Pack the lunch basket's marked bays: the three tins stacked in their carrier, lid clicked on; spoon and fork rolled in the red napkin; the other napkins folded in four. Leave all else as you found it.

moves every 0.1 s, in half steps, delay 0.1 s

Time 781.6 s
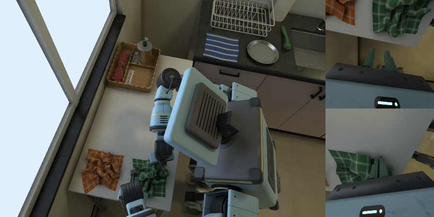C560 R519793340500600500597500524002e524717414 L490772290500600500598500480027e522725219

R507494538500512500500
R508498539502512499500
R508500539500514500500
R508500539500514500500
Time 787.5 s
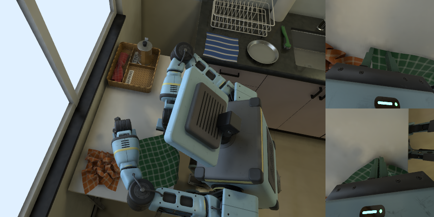C560 R527792376500600500598500481002e540713448 L475796362500600500597500526034e497731289

hold
L502504499500500500494
L504504501500500500490
L507504502
L507504502500500500492
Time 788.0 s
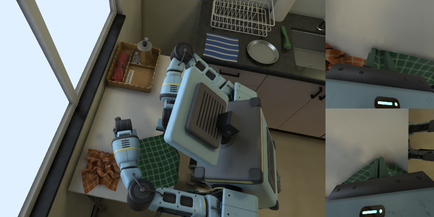C560 R527792376500600500598500481002e540713448 L475796363500600500597500526024e497731289

L507504502
L507504502500500500495
L507504502
L507504502499500498496
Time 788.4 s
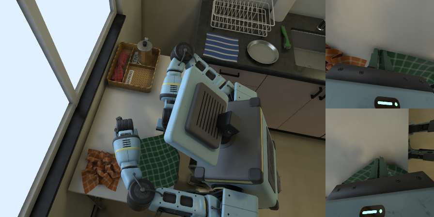C560 R527792376500600500598500481002e540713448 L477796363500600500597500526012e497731289

L509504502
L506504500500500500500
L504504501
hold
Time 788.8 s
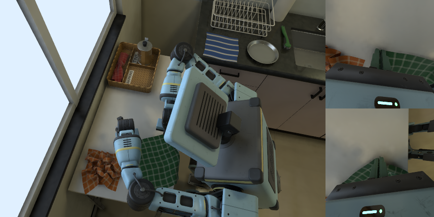C560 R527792376500600500598500481002e540713448 L478796363500600500597500526006e497731289

hold
L502504499500500500495
hold
L502504499
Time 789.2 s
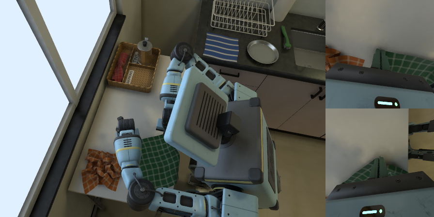C560 R527792376500600500598500480002e540713448 L478796363500600500597500526002e497731289

hold
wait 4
R497496503500492500500 L500492500499496498500
R492492507500484500500 L498478499499490498500
R488486510500478500500 L493462498500486500500
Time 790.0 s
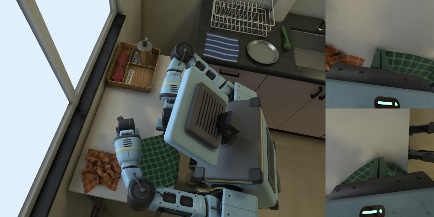C560 R526791377500600500599500486002e541713449 L478794363500600500596500529002e497730289

R487484512500472500500 L491452497500482500500
R487482512500468500500 L491448497502480501500
R488482514500468500500 L493450498503478503500e506464492
R488482514500468500500e511494509 L496452499506478505500e505466490
